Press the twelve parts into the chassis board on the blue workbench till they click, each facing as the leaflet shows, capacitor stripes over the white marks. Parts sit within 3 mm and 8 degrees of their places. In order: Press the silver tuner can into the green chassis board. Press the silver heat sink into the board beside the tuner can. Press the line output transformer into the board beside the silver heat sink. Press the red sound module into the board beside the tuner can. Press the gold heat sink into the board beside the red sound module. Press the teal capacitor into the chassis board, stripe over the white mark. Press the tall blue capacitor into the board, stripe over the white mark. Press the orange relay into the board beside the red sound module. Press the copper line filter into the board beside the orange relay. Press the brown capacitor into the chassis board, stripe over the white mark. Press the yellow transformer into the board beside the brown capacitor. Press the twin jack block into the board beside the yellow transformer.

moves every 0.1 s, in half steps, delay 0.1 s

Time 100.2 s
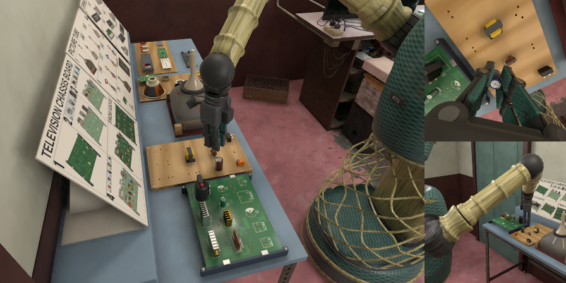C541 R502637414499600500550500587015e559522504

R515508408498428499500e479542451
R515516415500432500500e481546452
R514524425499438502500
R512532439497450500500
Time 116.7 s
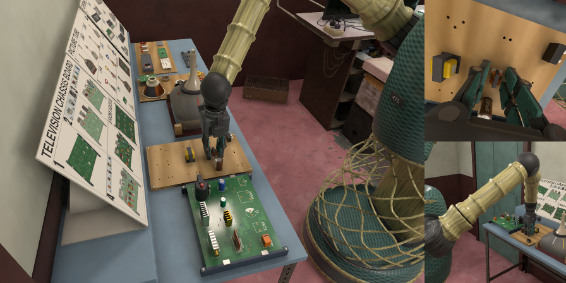C541 R502655426499600499597501524019e560521498

R500498500
R500488500
R503474497
R506454490
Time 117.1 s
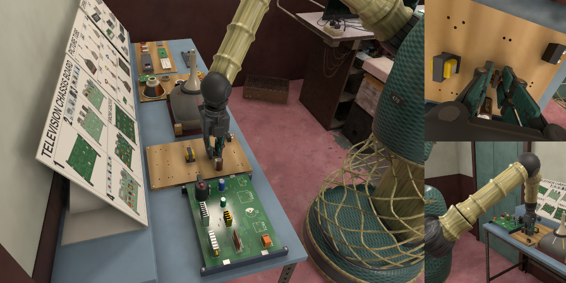C541 R502655426499600500597501524018e560521499

R509436477
R520432449e521470481
R529438422e518476463
R536452405e518482442
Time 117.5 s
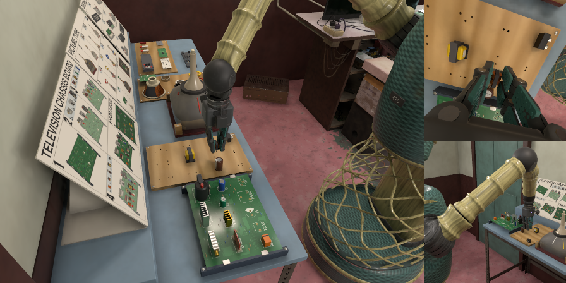C541 R504642420499600499597502524018e564514498

R540466398e517488431
R543478394e515496426
R543486392e514502425
R543494392e512510421
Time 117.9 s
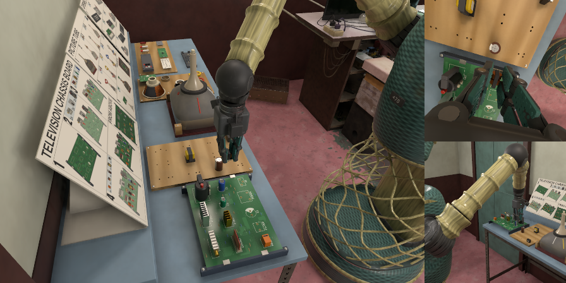C541 R512634399499600500597501524018e568512483

R544502390e515514418
R541512393e513522417
R541520396e512528418
R538532406500498500500e511534423
